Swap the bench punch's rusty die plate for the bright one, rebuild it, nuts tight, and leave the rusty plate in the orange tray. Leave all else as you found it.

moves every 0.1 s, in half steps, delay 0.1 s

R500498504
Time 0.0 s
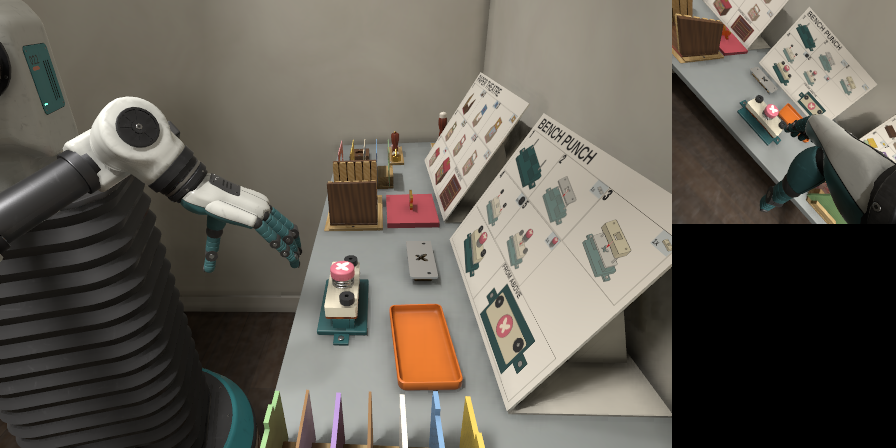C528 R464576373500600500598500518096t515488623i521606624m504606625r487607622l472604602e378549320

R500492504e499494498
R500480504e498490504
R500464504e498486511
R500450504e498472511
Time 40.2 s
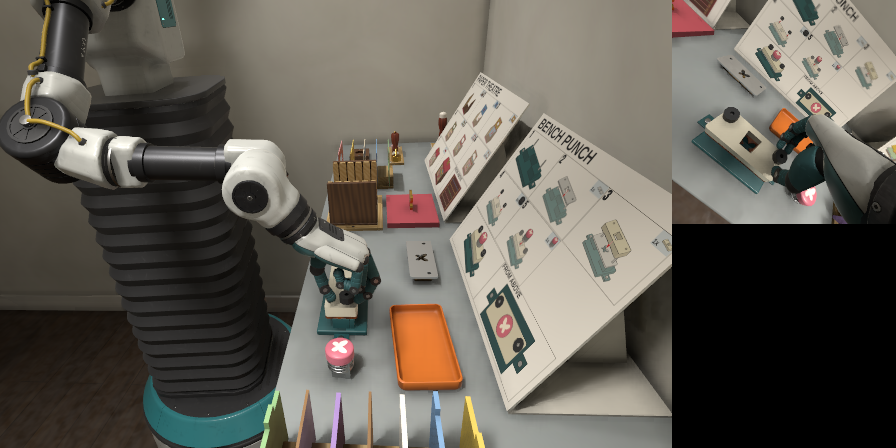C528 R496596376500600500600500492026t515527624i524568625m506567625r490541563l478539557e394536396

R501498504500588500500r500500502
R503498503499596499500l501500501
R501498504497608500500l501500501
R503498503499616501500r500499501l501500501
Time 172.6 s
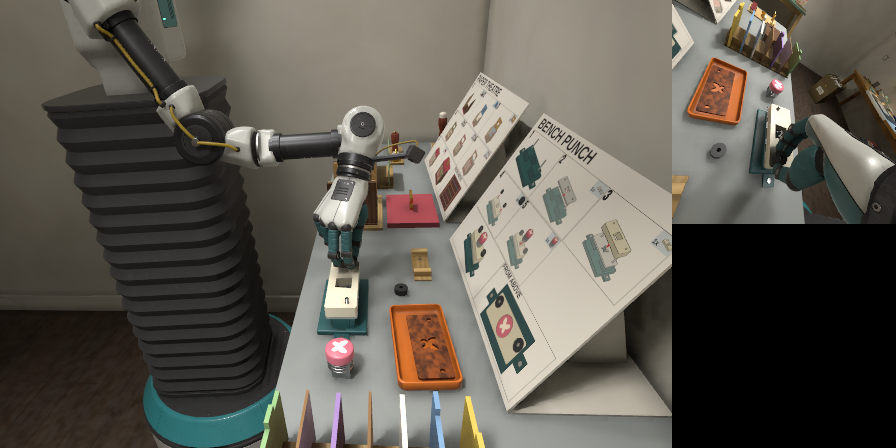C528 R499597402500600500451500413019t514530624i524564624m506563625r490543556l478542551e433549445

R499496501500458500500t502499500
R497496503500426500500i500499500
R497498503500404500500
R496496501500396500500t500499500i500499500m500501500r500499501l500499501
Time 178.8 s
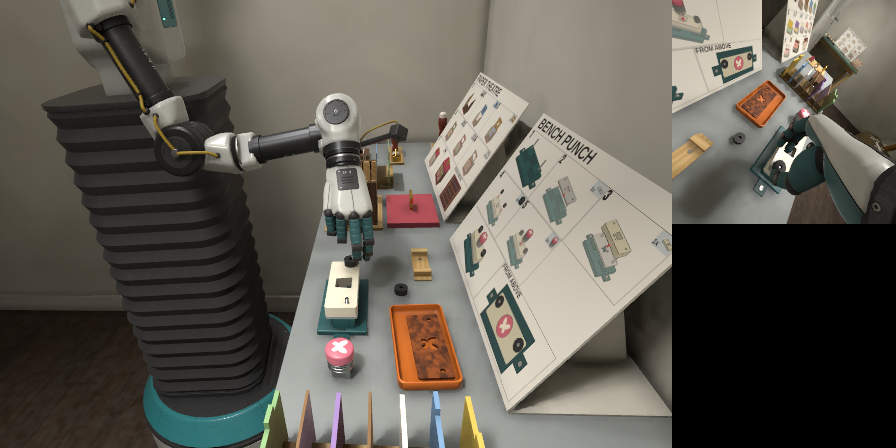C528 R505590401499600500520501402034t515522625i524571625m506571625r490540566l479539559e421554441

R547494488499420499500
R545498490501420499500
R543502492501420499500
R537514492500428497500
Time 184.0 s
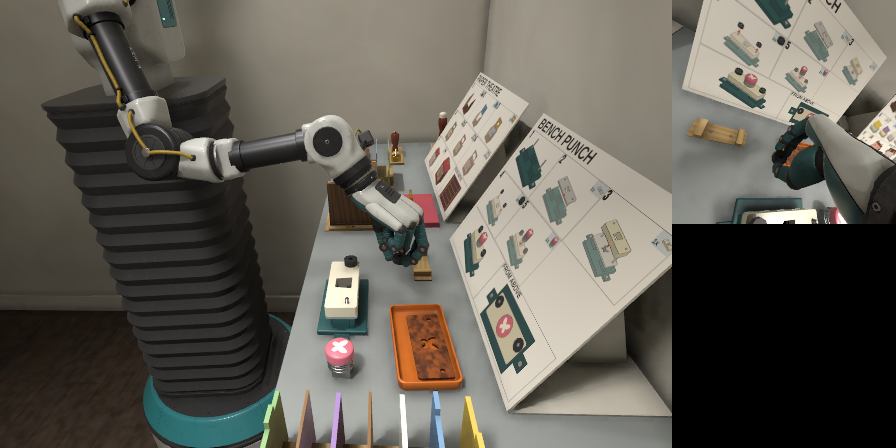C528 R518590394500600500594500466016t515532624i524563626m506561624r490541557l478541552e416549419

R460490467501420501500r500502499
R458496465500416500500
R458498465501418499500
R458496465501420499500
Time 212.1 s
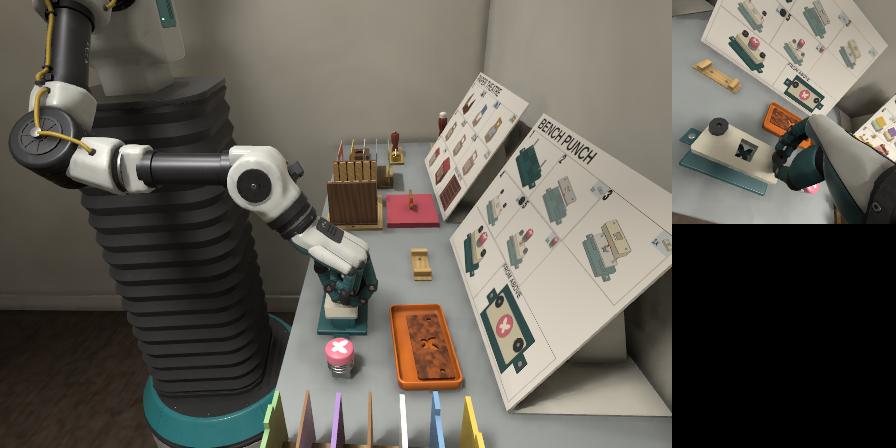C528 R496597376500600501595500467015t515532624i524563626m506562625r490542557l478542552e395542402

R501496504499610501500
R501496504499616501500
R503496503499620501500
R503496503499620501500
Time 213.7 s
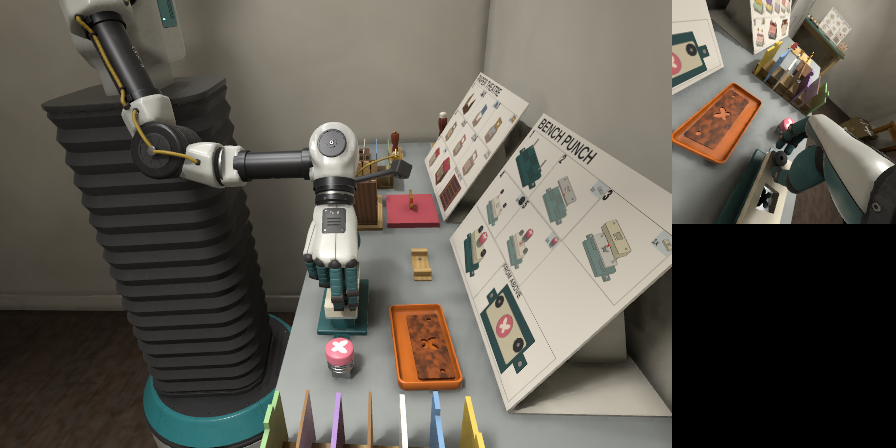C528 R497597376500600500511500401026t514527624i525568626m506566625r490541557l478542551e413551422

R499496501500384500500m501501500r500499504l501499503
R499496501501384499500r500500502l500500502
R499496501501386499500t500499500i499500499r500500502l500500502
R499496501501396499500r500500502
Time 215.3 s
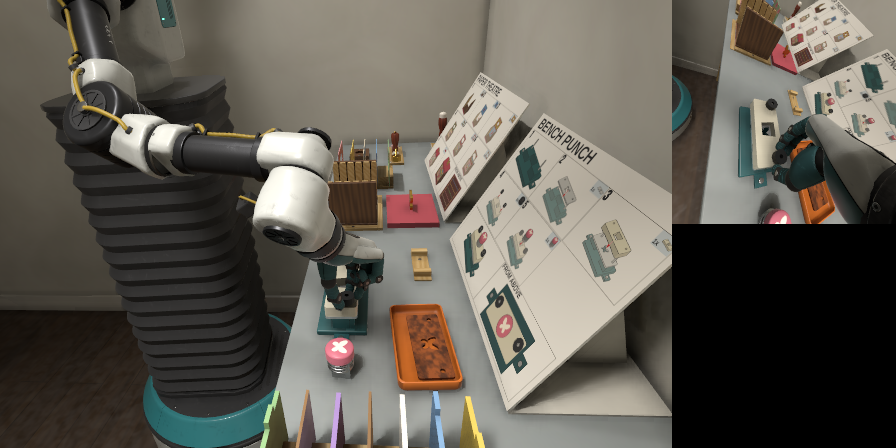C528 R497597375500600500552500586020t515530624i524565626m507564625r490541566l479539560e426529398

Rt501500500i500497500m500499500
Rt501506498i500494499m499495498r500500499l500500499
Rt502512496i499491498m499492497r500500497l501500497
Rt501510497i499494498m500495498
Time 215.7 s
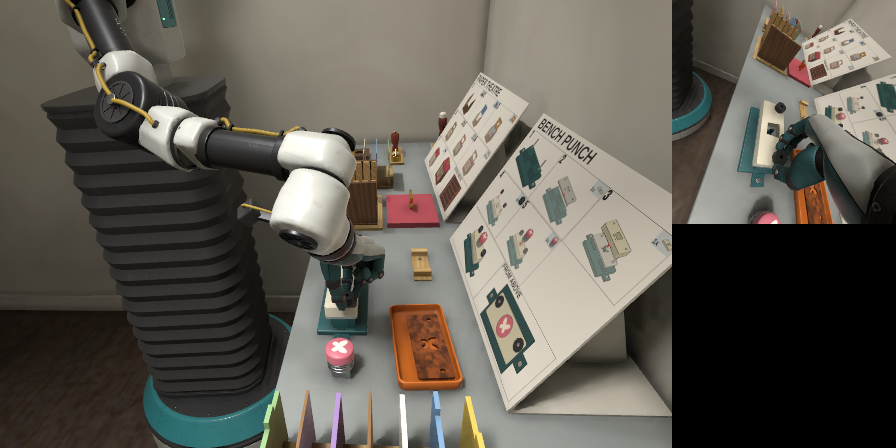C528 R497597375500600500545500589018t515531624i524563625m506563625r490541565l479539559e428528399

Ri499494499m500495499r500500497
Rr499500497l501500497
Rt501510497i499494498
R496494501r500500497
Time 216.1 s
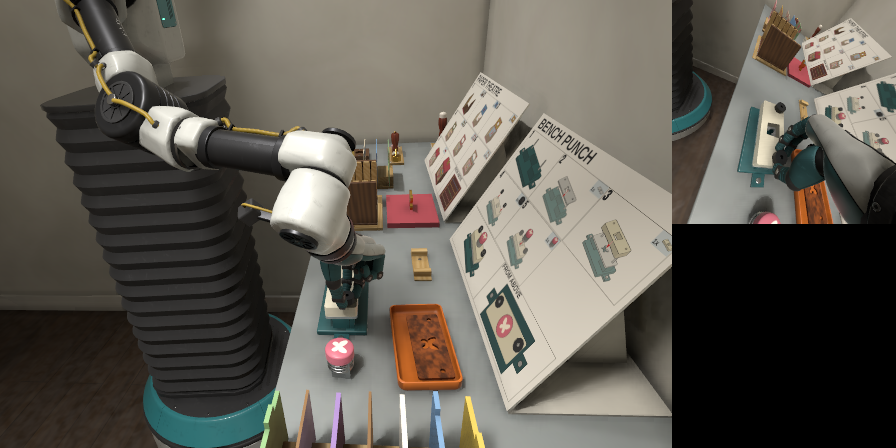C528 R497597376500600500545500589016t514531624i524563625m506562625r490540561l479539555e428528399

Rt502511497i499494498r500501497l500500498
Rm500495498l500500498
R497494503i499493498r500501497
R497494503499508499500t502511497l500501498
R496494501497536500500r500501498
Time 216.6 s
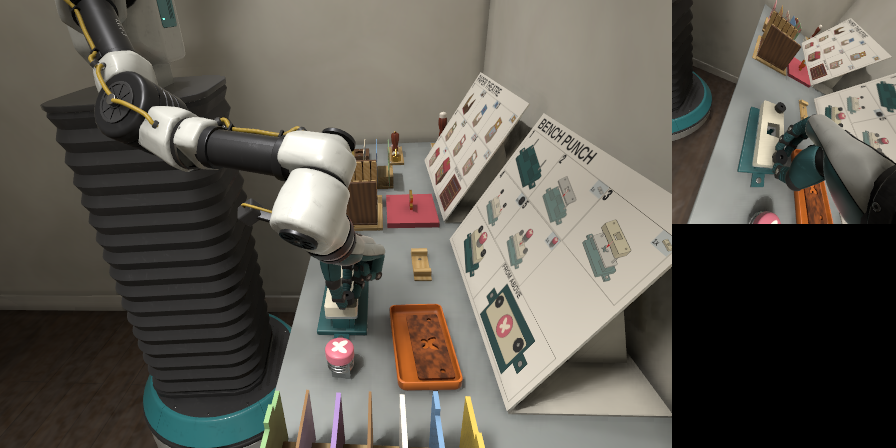C528 R497597375500600500545500589016t515531624i524563625m506562625r490541557l479539553e427529399

R496494501500564500500t502512497
R494494503500580500500t501513496i499491497m500494497r499501499l500501499
R496496501500582500500r499501499
R497496503499582499500m499493497l500501500
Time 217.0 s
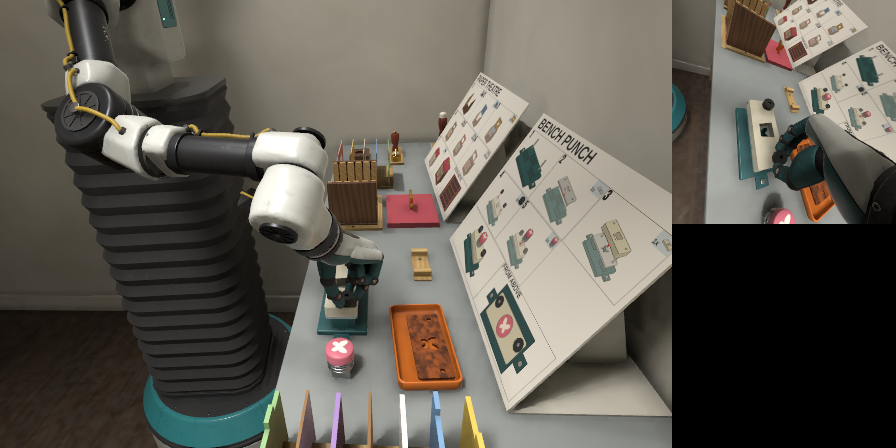C528 R496597375499600500578501563016t514532624i524563625m507563625r490542556l478540551e408531393

R497496503499580499500t503512496r500501500l500501500
R496496504499580499500
R498494504500580497500
R498494504500580497500
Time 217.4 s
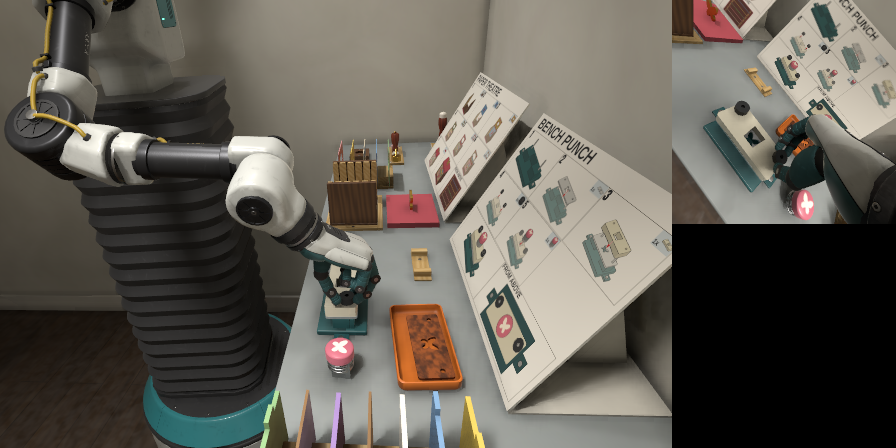C528 R496597376499600500599501514016t514532624i525563625m506563625r490543556l478542551e396534394

R498494504499582499500
R498494504499586501500
R500496503499594501500
R500496503497608500500
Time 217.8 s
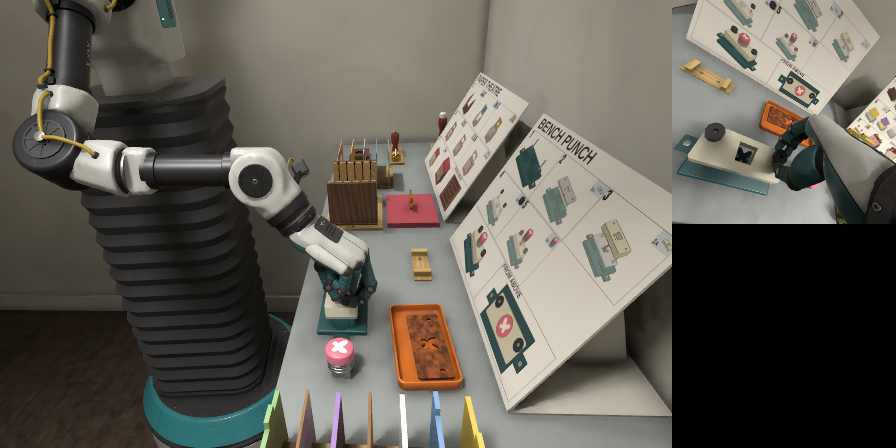C528 R496597376499600501591501459016t514532624i525563625m506562625r490543556l478542551e396543404

R500494503497616500500
R500494503497618500500
R500496503499618501500
R500494503499620501500
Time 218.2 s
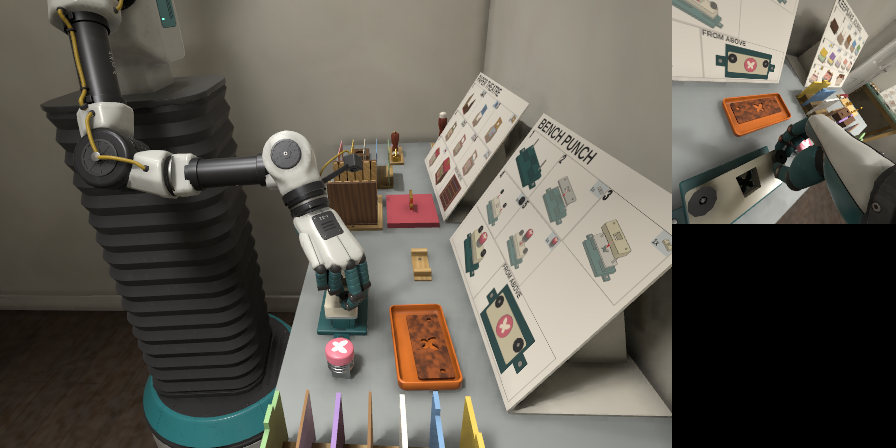C528 R496597376500600501537500407016t515532624i525563625m506561625r490543556l478542551e411551421

R501494501499620501500
R501494501499618501500i498492498m500496498
R500494503499590501500t501506498i499497499m500498499
R500494503499554501500t501500500i500501500m500501500
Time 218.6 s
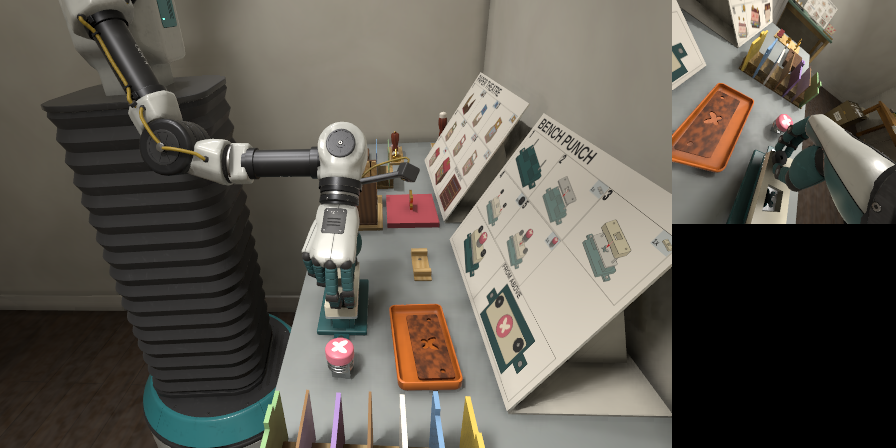C528 R497597376501600500459501409016t514531624i524562625m506561624r490543556l478542551e432546428

R499494501499516501500t501498500i501503500m500502500
R497494503500486500500t501497500i500504500m500503500
R497496503500448500500i500503500
R496496501500414500500
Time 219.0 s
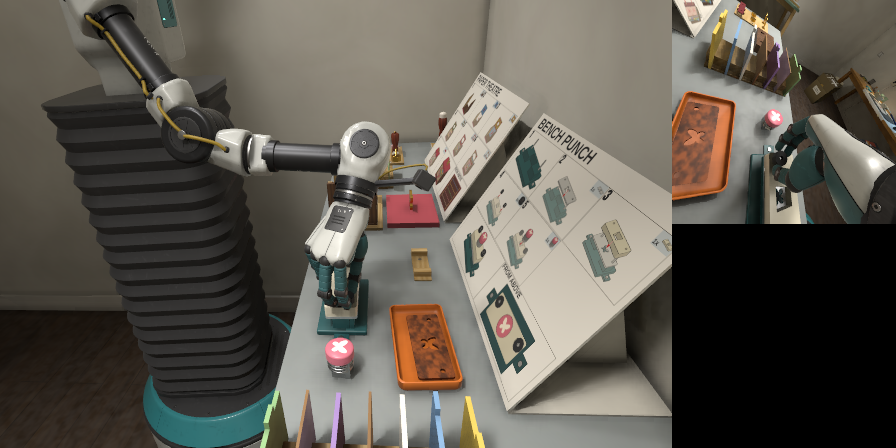C528 R497596376500600500453500412022t514528624i525565625m506564625r490543556l478542551e431546428

R496496501500392500500i500501500m500502500r500499502l500499501
R496496501500384500500t500499500m500502500r500498506l501498505
R497498503500384500500i499501500r500499504l501499504
R499498501500384500500t500499501m501502501r500497504l501499503
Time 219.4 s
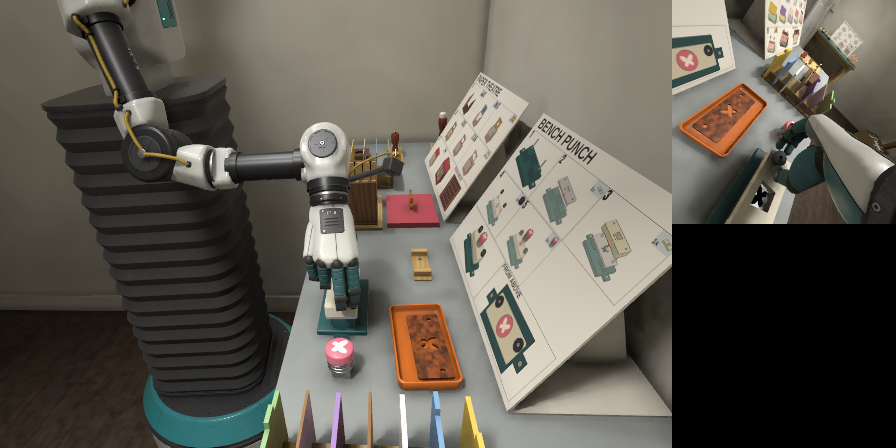C528 R496596376500600500523500403025t515527624i524567625m506566625r490541559l478540554e410551420

R499496501501386499500r500498504l501498503
R499496501501386499500l501498503
R500496503501392499500
R500496503501402499500r500500502l500500501
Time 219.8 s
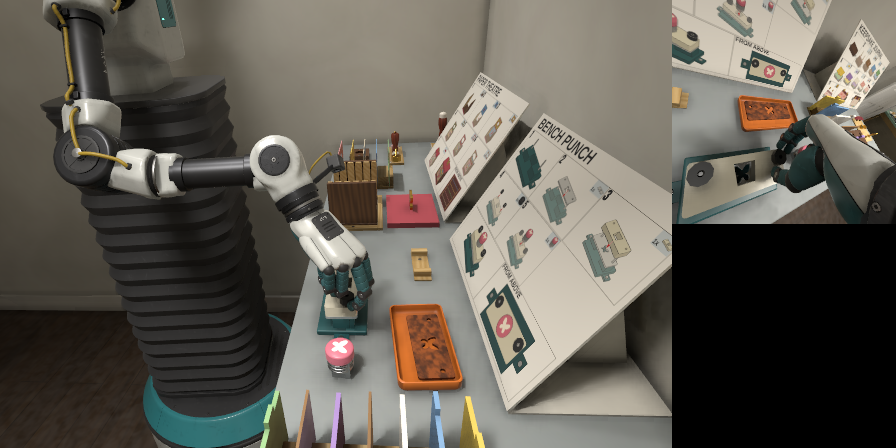C528 R496597376499600499585500447026t514526625i523567625m507568626r490539564l479538558e396543404

R500496500501412499500r500501501l500501501
R500496500501418499500r500501501
R500496500503420500500r500501501l500501501
R501496501503424500500
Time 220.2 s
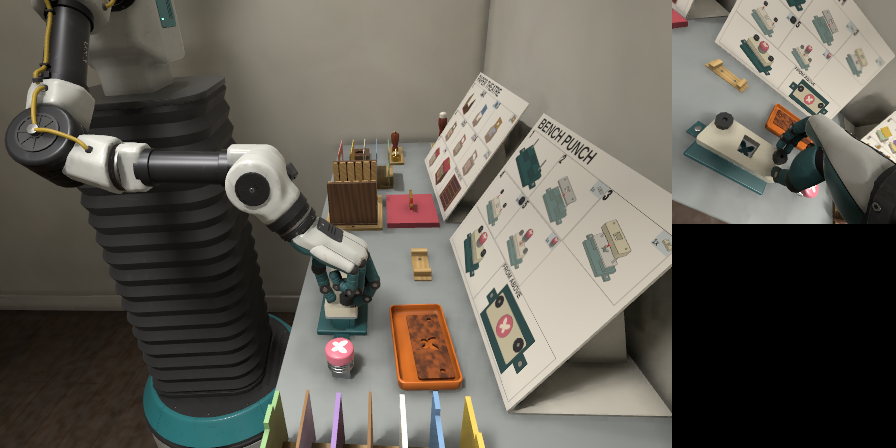C528 R496597376500600499600500504027t514526625i523567625m507568626r490540565l479539559e396534394

R500494500503422500500
R500496500501422499500
R501494501500420500500t501506500i500496501m500494500
R501496501500420500500i500501500
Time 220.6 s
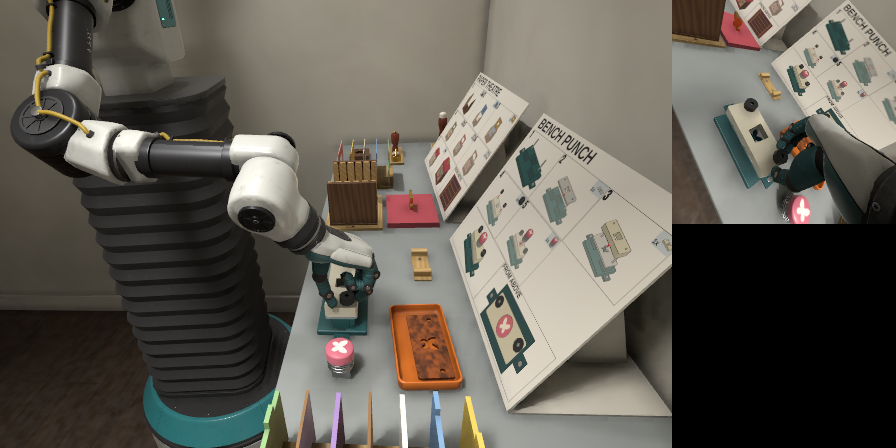C528 R496597375500600499584500554027t514526625i524568625m507568626r490540566l479539559e408531393

R501496501501418501500t500506500i500501500m500499500
R498496504501430501500t500502499i500498499m500498499
R498494507501456501500t500506498i500494499m500496498r500500498l500500498
Rt501511496i499491498m499493497r500500497l501500497
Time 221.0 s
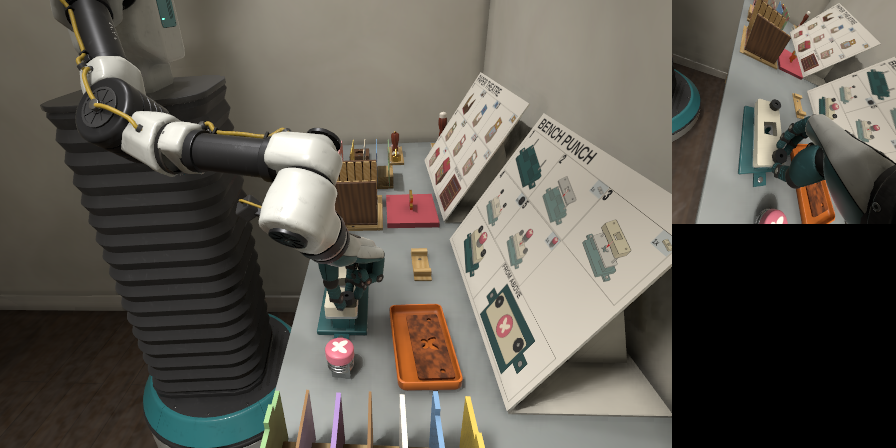C528 R497597375500600500548500588020t515531625i524566625m507565626r490540566l479539559e427528399

Rt501514495i499493498m499493497
Rt501511497i499495499m500495498r500500497l501501497
R497494503499502499500t501510497m500496499r500500497
R497494503499526499500l500500498
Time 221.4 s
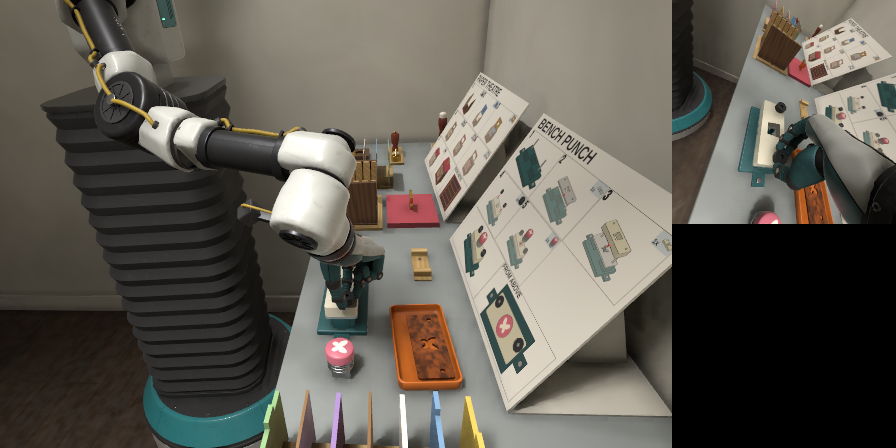C528 R497597375500600500545500589017t515532624i523564625m506563625r490540562l479540556e428528399

R496494501499556499500r500500497l500500498
R496494501500576500500t501511497l500500498
R496496501500580500500r500501497l500501498
R497496503500580500500t502512496i499494498m500494497l500501498
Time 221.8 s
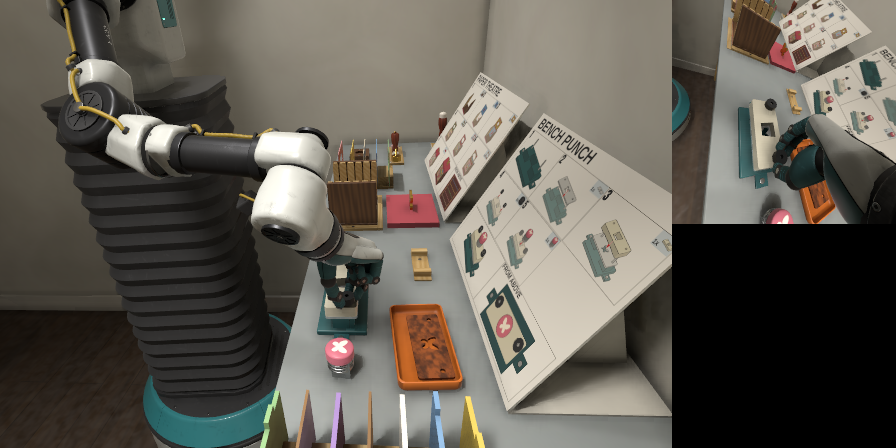C528 R496597375499600500574501567017t514532624i523564625m506563625r490540559l479540553e410531394

R497496503499580499500t502513496i499493498m500493497r500501498
R498496504499580499500t502514496i499492498l500501499
R498496504499580499500r499501499l500501499
R498494504499580499500
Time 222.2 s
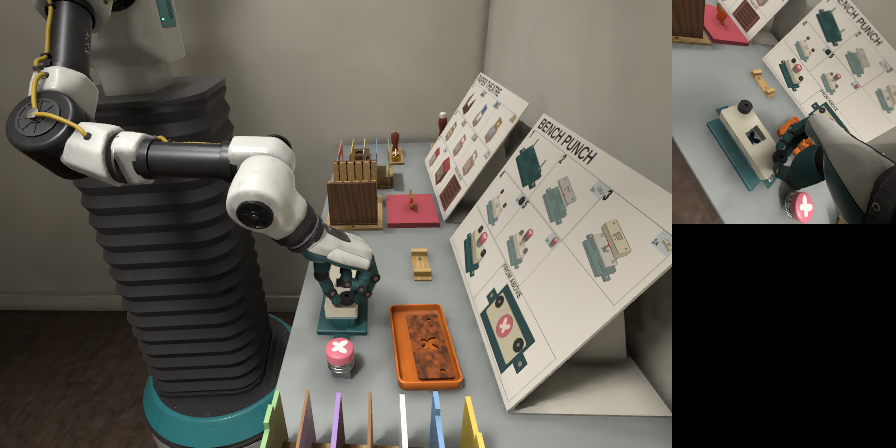C528 R496597376499600500598501519016t514533624i524564625m506563625r490541557l478541551e397534394

R500494503499582499500
R500496503499584499500t503513495r500501499
R500496503497590500500
R500496503499602501500
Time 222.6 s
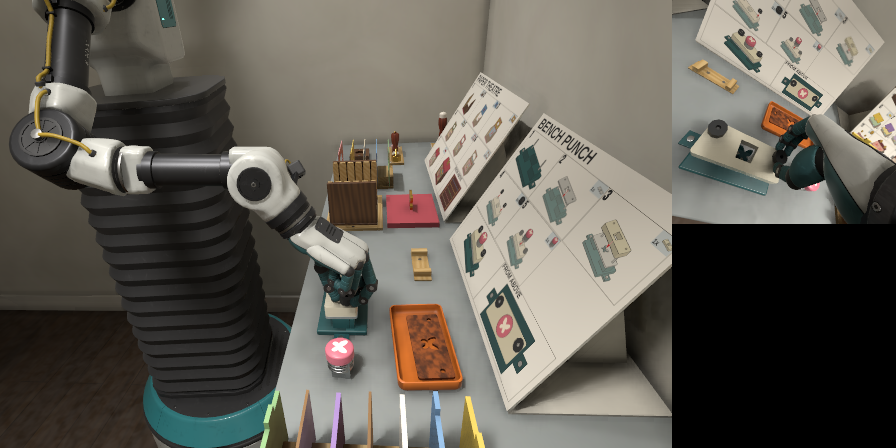C528 R496597376500600501593500464016t514533624i524564625m506563625r490542556l478542551e395543403

R501496501499612501500
R501496501499616501500
R501494501497618503500
R501494501497618503500
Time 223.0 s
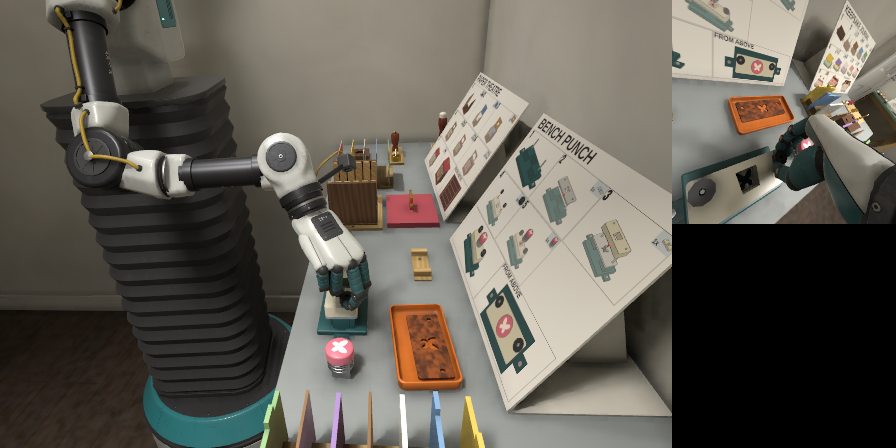C528 R496597376501600501544501410016t515532624i524563625m506562625r490543556l478542551e409551419

R501494501497618503500
R501494501499618501500
R500494503499604501500t502509498i499496499m500497499
R499494501500572503500t501502500i500499500m500499500
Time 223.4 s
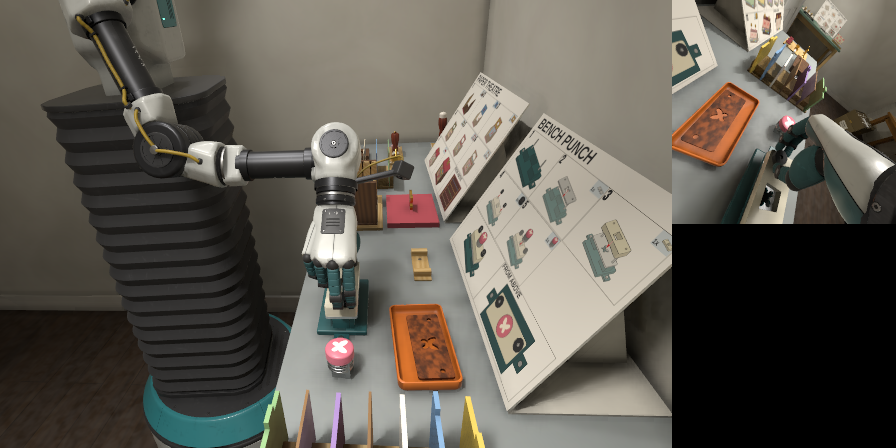C528 R497597376501600500466501406016t514531624i524563625m506562625r490543556l478542551e430547428

R499494501500534503500t501498500i500502500m500502500
R499494501500498503500t501497500i500504500m500504500
R497494503499464501500
R496496501500426500500
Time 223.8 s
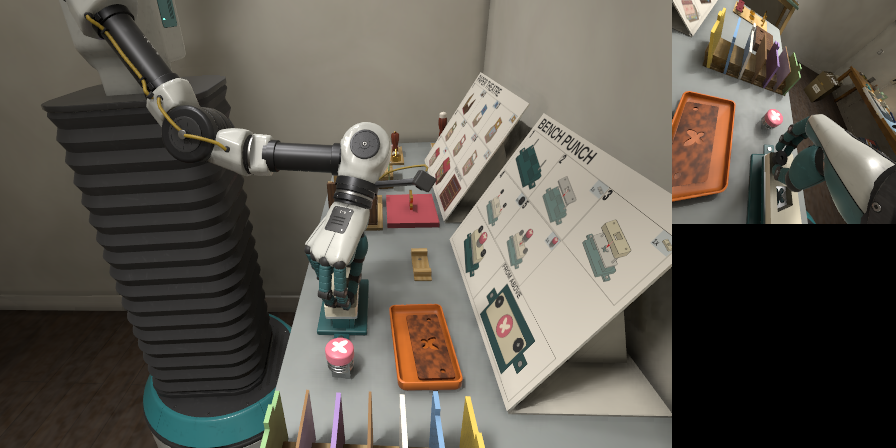C528 R497597376500600500451500413022t515529624i524565625m506565625r490543556l478542551e433546428

R496498501500396500500t500499500m500501500r500498502l500499501
R496496501500384500500t500499500i500501500m500501500r500498506l501498505
R497496503500380500500m500501500r500500505l500499504
R497496503500382500500t500499500r500500504l501498504
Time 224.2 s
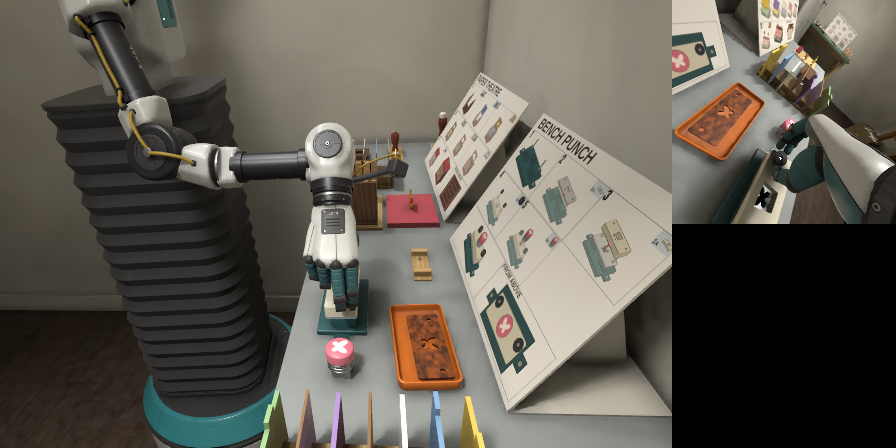C528 R496597376500600500516500401025t515527624i524567625m506567625r490541560l478540554e412551421

R497496503500380500500r500500502l500499504
R499496501501384499500r500500502l501499504
R500496500501388499500r500500502
R500496500501402499500r500500502
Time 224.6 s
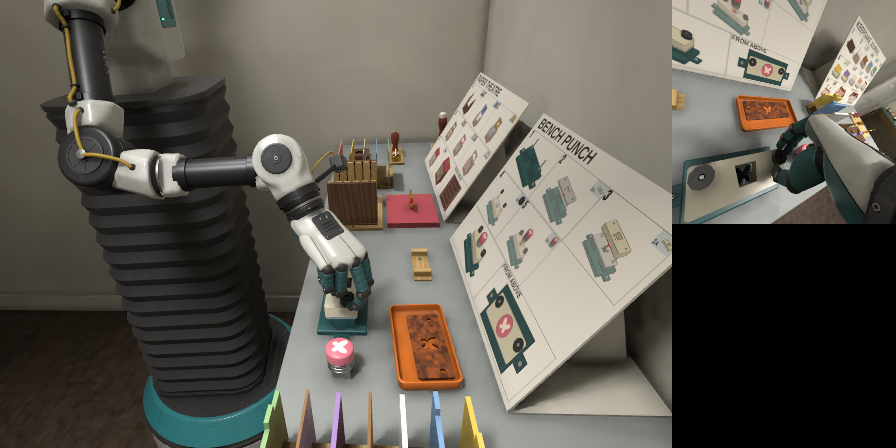C528 R496597376499600499583501444026t515527624i524567625m506567625r490541563l479539558e396544405

R500496500501412499500r500500502l500500501
R500496500501418499500t500504500i500495500m500495500r500499502
R500496500503420500500
R500496500503422500500i500495500m500501500
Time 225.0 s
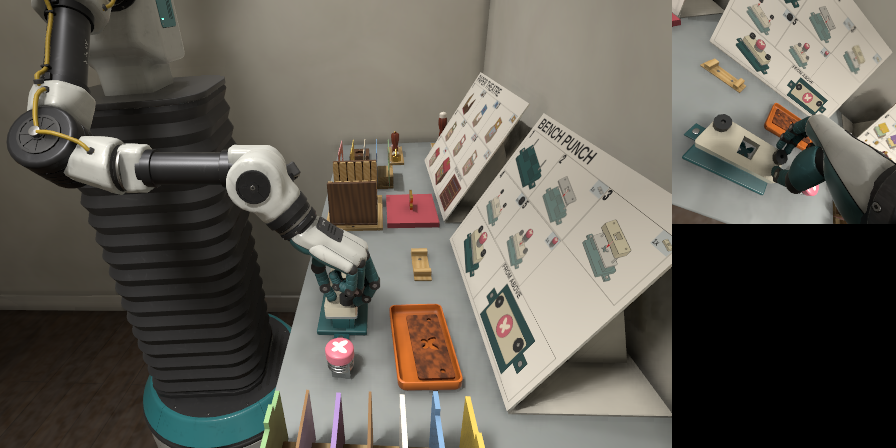C528 R496597376500600499600500501023t515528624i524566625m506566625r490540565l479539560e396535394

R500496500503432500500t500503501i500500499m500502500
R499496501501458499500i500501500
R500494503t500500499i500497500m500498500
Rt501506498i499494499m500495499r500500499l500500499
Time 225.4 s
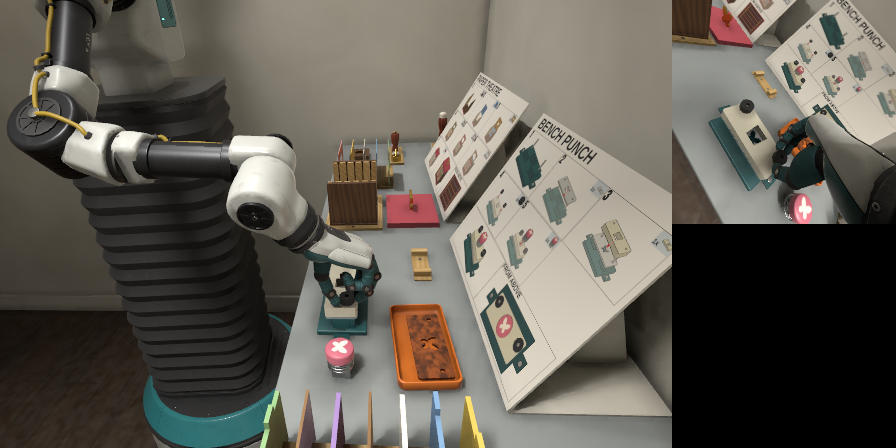C528 R496597376500600500592500538021t515531625i524566625m506567625r490540566l479539560e401532392

Rt501512496i499491498m500492498r500500497l501500497
Rm500494498
Ri499492498r500500497
Rt501509497i499493498r500500497l501501497
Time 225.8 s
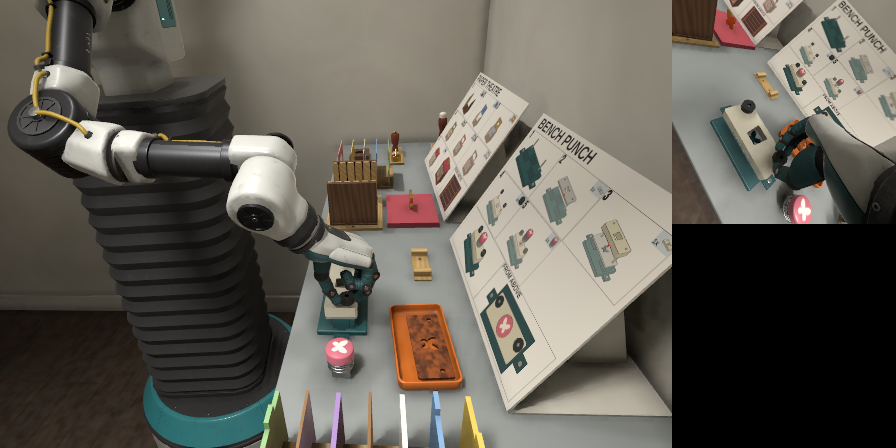C528 R496597376500600500592500538017t515532624i524563626m506563625r490540563l479539557e401532392

R500498500
Rr500500497
Rr500500497l500500498
Rm500497499l500500498
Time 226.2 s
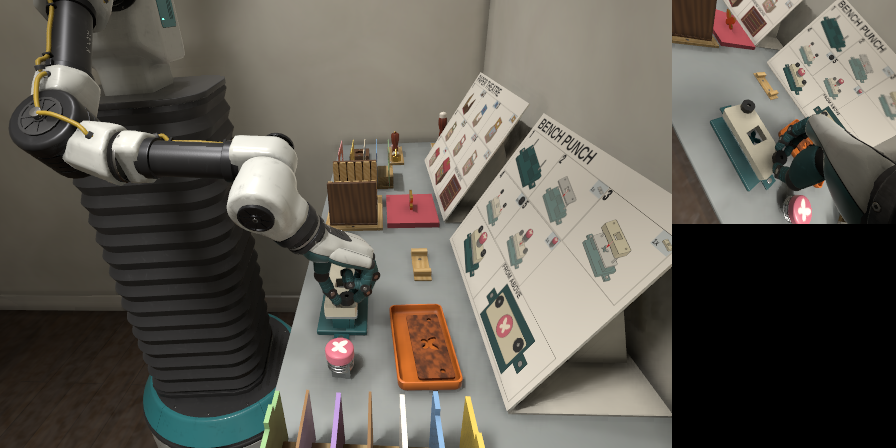C528 R496597376500600500592500538017t515532624i524563626m506563625r490540560l479540554e402532392

Rt501509498r500501498l500500498
Rt501511497i498493498m500496498r500501498l500501498
R499498501499518501500t502518494i498489497m499492497l500501499
R499498501499546501500t503526490i497485495m499489495r499501499
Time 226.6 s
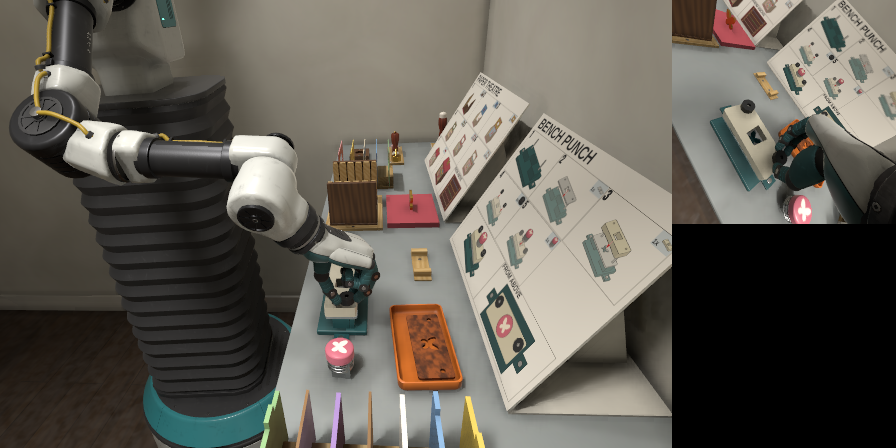C528 R496597376500600500593500538016t515532624i524563626m507563625r490541557l479540552e401532392

R500498503500568500500r499502499l500501499
R500496503499576499500i497484494m500489495
R500496503499578499500
R500498503499584499500t503521492i498485495m500491497
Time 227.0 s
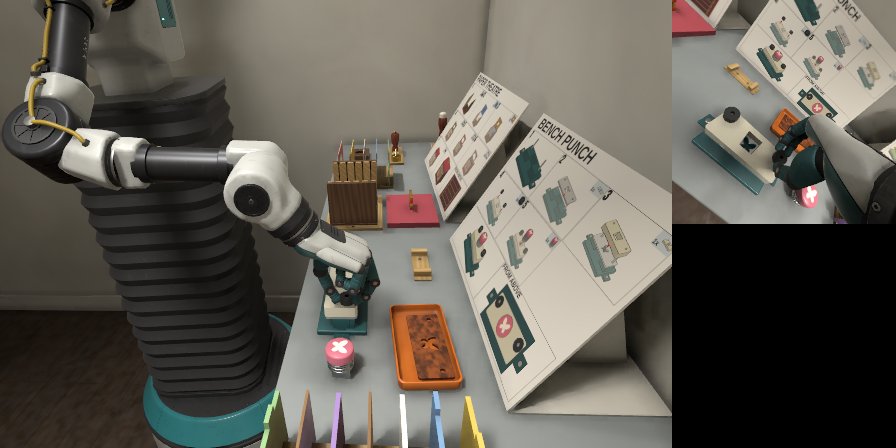C528 R496597376500600500600500494015t515533624i524563626m506562624r490542556l478542551e395537397

R500498503500590500500t502519494i498487496m499492498
R500498503499594501500m499492497
R500498503499596501500t503522492i497486495m499491496
R501498501499588501500t504524490i497485494m500489495
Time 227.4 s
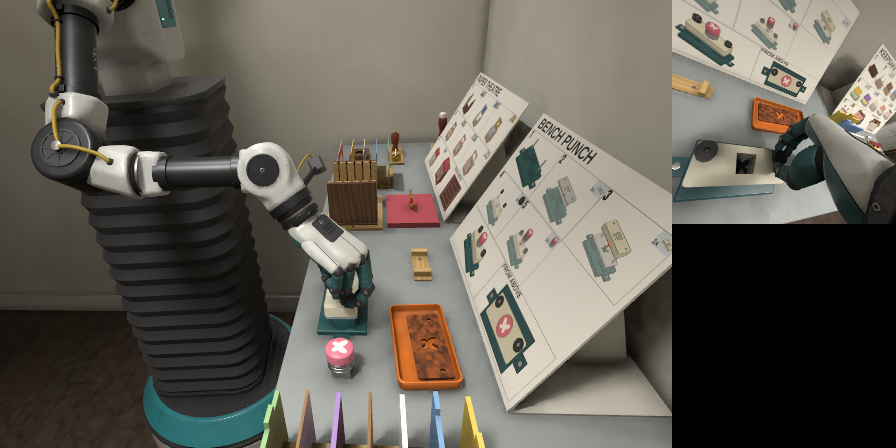C528 R496597376500600500578500438015t514533624i524563626m506562625r490542556l478542551e399547410

R501498501499576501500t504522492i498486495m500491496
R499496501497562500500t505525490i498485494m500490495
R499496501497558500500t506522492i498487496m499491496
R499496501500558500500t506525490i497486495m499489495
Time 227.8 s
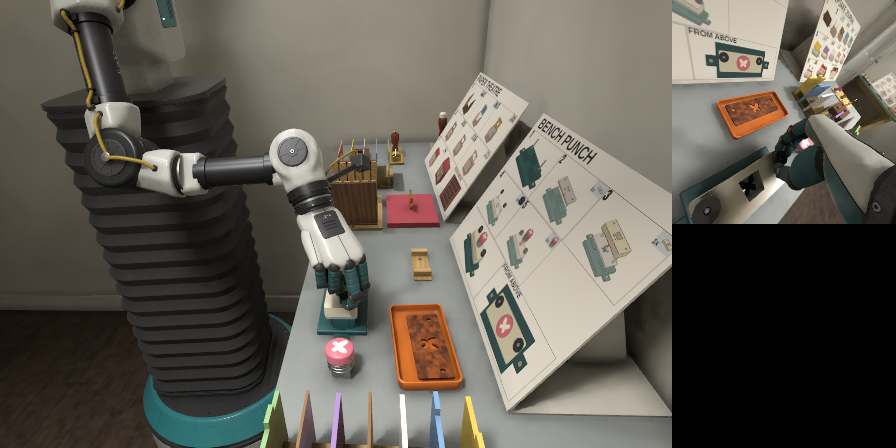C528 R497597376500600500538500408015t513533624i525562625m506562625r490542556l478542551e409551420

R499496501500558500500t507526489
R499496501499558501500i497485494
R499496501499558501500
R499496501499546501500
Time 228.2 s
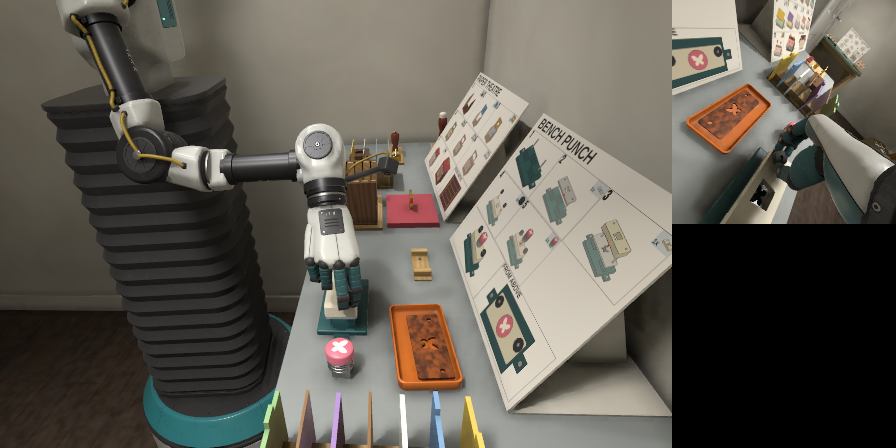C528 R497597376500600500500500400014t512533623i524561625m506562625r490542556l478542551e420551426

R499496501500524500500t509526490m500488495
hold
Rt512526490i497486495
hold
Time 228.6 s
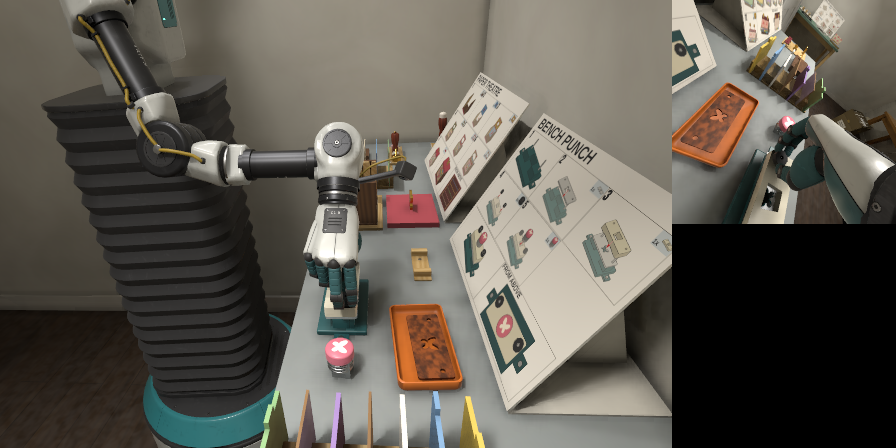C528 R497597376500600500484500401014t510533623i525561625m507563625r490542556l478542551e423550427

Rt509519494i497490497m499491497
R499494501t502506499i499497499m500497499
Rt499499500i500501500m500501500
Rt499497500i500503500m500503500
Rt500495500i500505500m500505500
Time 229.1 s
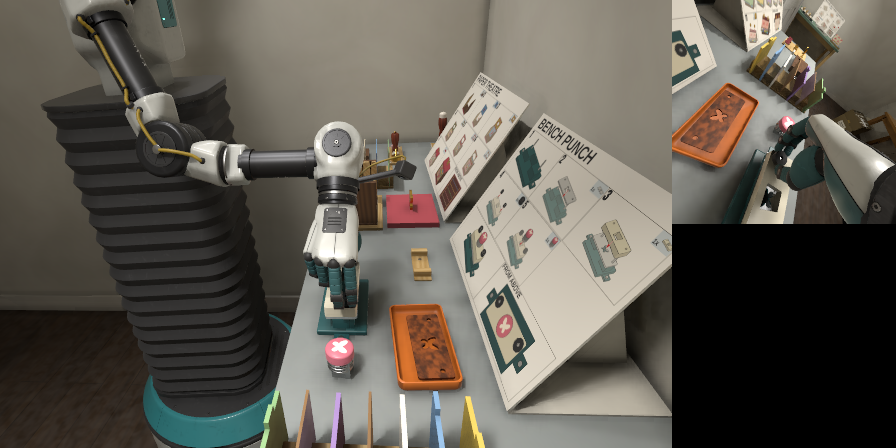C528 R497597376500600500485500401018t510531624i525562625m507564625r490542556l478542551e423550427

Rt503492500i499508500m500508500r500498503l500499501
Rt504494500m500504500r500498506l501498505
Rt504497500i499504500r500499505l500498504
Ri500501500r500500503
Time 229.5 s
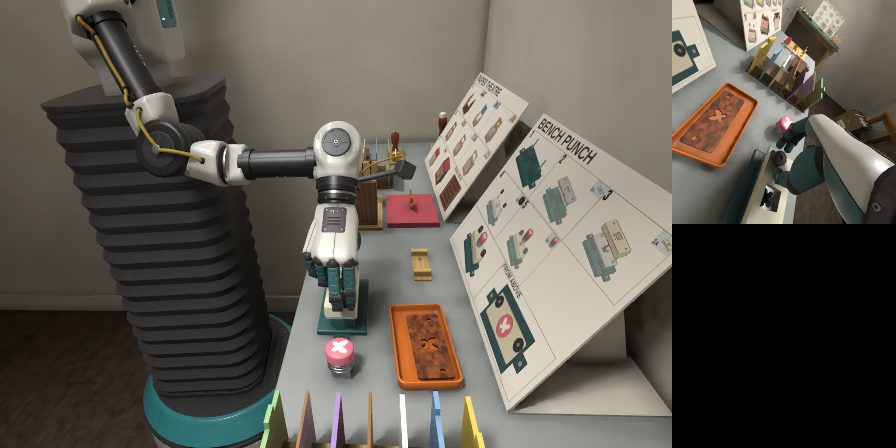C528 R497596376500600500484500401031t512524624i524569625m507570625r490541559l478540552e423550427

R499482501r500500502l500500505
R497458500t501499500i500501500m500502500r500500502l501500504
R490444484497500486500t501490500i500510500m500511500r500500502l501500504
R481444463495498466500r500500502
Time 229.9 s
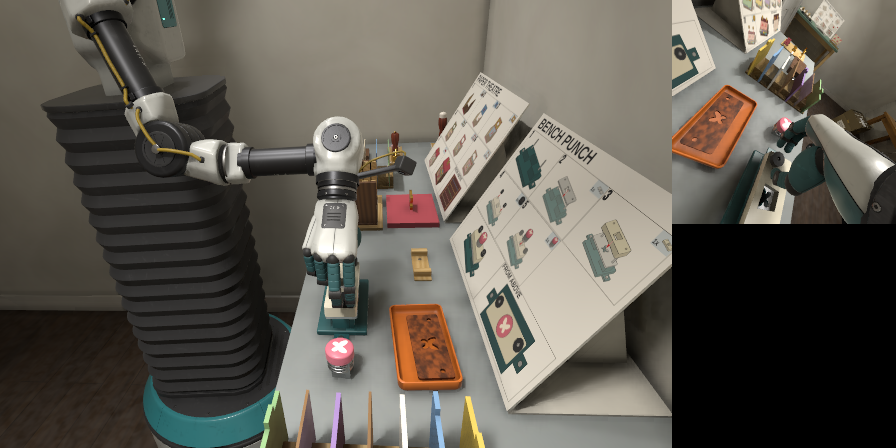C528 R497592376500600500484500401033t515523624i524571625m507571625r490541563l478539558e422549424

R469460438491496445500r500500502
R462478426490494429500r500500502
R462502426492494425500
R469518436493494429500
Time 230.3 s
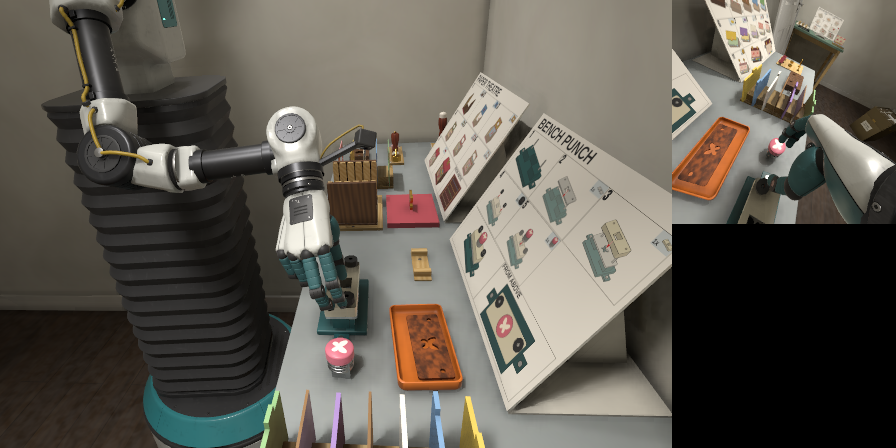C528 R492586363538592494487499401052t515514624i524580625m507581625r490541565l479539560e394544405

R478530454494494448500
R488536476496496473500
R497530491
R500516500
